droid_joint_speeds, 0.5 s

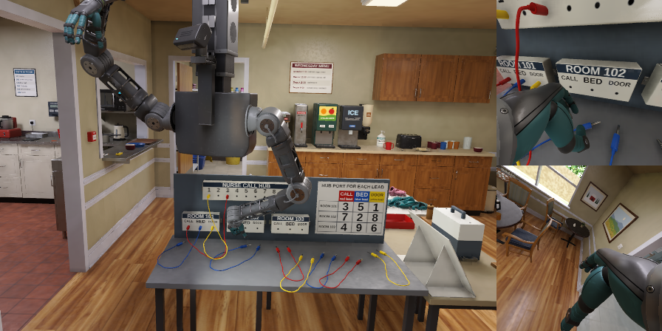R joints 152 44 -101 81 -73 99 -143, 471 -252 955, 0 0 -100, 100 0 0, 96, tips 15 -12 123, 21 106 124, 4 106 125, -13 107 122. L joints -14 28 -92 93 35 -60 -51, -240 72 80, -36 35 -86, 70 71 0, 15, tips 17 -26 106, 17 -68 108, 6 -43 74, -10 -40 66. Torso joints 627. Base. Camera 1507 545 812, -95 -25 -19, -26 97 3

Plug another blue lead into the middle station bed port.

[0.00, 0.00, 0.00, 0.00, 0.00, 0.00, 0.00, 0.00, 0.000, 0.000, 0.000, 0.000, 0.000, 0.000, 0.000, 0.000, 0.000, 0.000, 0.000, 0.000, -0.03, -0.25, 0.00, -0.59, 0.12, 0.28, -0.23, 0.85, 0.000, 0.000, 0.000, 0.000, 0.000, 0.000, 0.000, 0.000, 0.000, 0.000, 0.000, 0.000, 0.000, 0.000, 0.000, 0.000]
